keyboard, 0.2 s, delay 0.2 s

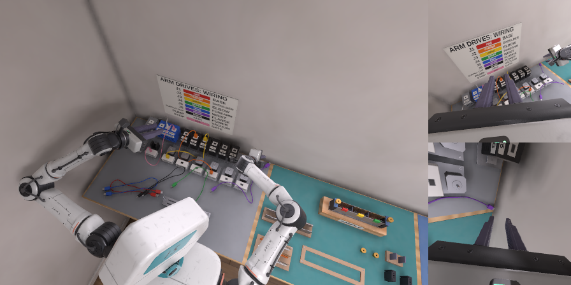R 286 1122 557, 49 75 45, 21 -60 77, 32. L -216 840 557, 55 56 62, 75 0 -66, 27. Base. Camera 1274, 2 86 51, 100 -3 0

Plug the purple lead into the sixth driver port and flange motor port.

R> d15 f15 w9 k8 q10 l5
